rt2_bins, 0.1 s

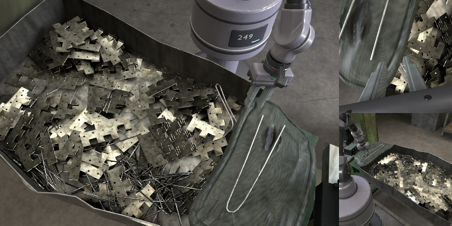R 487 -126 199, 9 -19 -98, -16 -97 18, 30. Camera 953 -524 1042, -50 14 -86, 25 97 1

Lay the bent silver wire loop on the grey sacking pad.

0 113 131 128 125 130 142 186
